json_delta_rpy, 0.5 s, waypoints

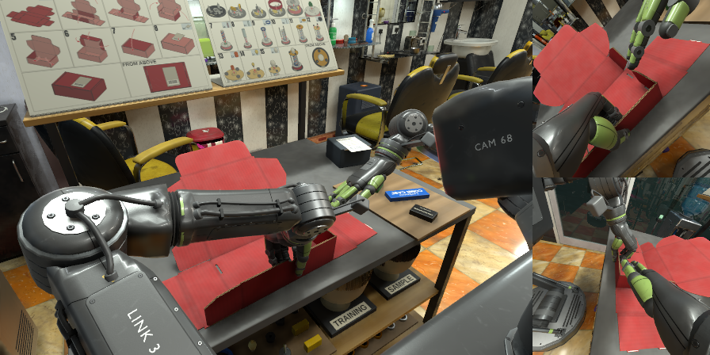R 383 -200 948, -31 12 -94, 32 95 2, 29, tips 56 104 74, 27 145 95, 4 150 106, -18 145 97, -40 124 84. L 392 -15 896, -9 0 -100, -98 19 9, 0, tips 16 -35 124, 21 -48 125, 3 -45 124, -12 -47 121, -27 -49 109. Base. Camera 11 252 1366, 77 -41 -49, -49 -87 -3

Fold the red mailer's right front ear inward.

{"right": {"position": {"x": -48.3, "y": -61.3, "z": -30.2}, "rotation": {"roll": 3.9, "pitch": -18.0, "yaw": -2.9}, "thumb": {"thumb_x": -0.1, "thumb_y": 0.0, "thumb_z": 0.0}, "index": {"index_x": -0.1, "index_y": -1.3, "index_z": 2.2}, "middle": {"middle_x": 0.1, "middle_y": 2.8, "middle_z": -3.7}, "ring": {"ring_x": -0.2, "ring_y": -0.2, "ring_z": -0.3}, "little": {"little_x": -0.1, "little_y": 0.3, "little_z": 0.0}}, "left": {"position": {"x": -0.2, "y": 0.0, "z": 4.2}, "rotation": {"roll": 0.4, "pitch": 0.4, "yaw": 0.5}, "thumb": {"thumb_x": 1.3, "thumb_y": -27.6, "thumb_z": -11.4}, "index": {"index_x": -2.0, "index_y": 16.3, "index_z": -7.6}, "middle": {"middle_x": 1.3, "middle_y": 4.9, "middle_z": -3.0}, "little": {"little_x": 0.1, "little_y": 0.0, "little_z": 0.0}}, "base": {"forward": -0.2, "left": 0.0, "turn_left": 0.0}}
